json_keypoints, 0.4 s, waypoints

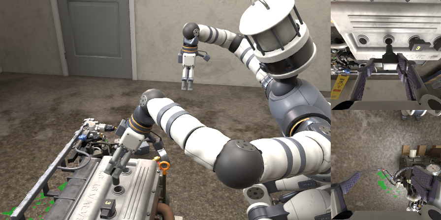R 440 -301 712, 0 0 -100, 0 100 0, 120. L 614 212 663, 48 1 -88, -2 100 1, 54. Camera 397 816 1167, 11 -88 -46, -99 -13 1
{"right": {"points": [439.8, -301.0, 831.6, 439.8, -371.0, 711.6, 439.8, -231.0, 711.7]}, "left": {"points": [556.7, 209.9, 768.0, 613.4, 248.7, 662.8, 614.8, 174.6, 662.4]}}

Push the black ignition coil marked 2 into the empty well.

{"right": {"points": [439.8, -300.3, 831.9, 440.0, -370.5, 712.0, 439.9, -230.5, 711.9]}, "left": {"points": [553.2, 209.2, 754.3, 609.7, 240.8, 648.6, 610.0, 178.7, 648.4]}}
